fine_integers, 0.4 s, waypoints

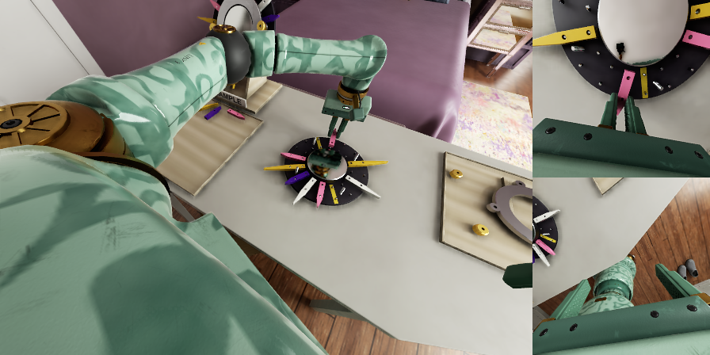R 384 -155 256, 0 0 -100, 0 -100 0, 110. L 636 231 41, -1 0 -100, -49 87 0, 13. Base. Head 48 57. Camera 193 52 455, 36 40 -84, 74 -67 0
38363,-15515,25566,31409,7,-33,11000,63566,23101,4138,7939,-30281,-22,1331,0,0,0,8354,9958

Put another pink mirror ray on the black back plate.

38340,-15499,25582,31409,8,-19,11000,63513,23080,2595,7937,-30291,-20,22,-6,-3,0,8348,9957
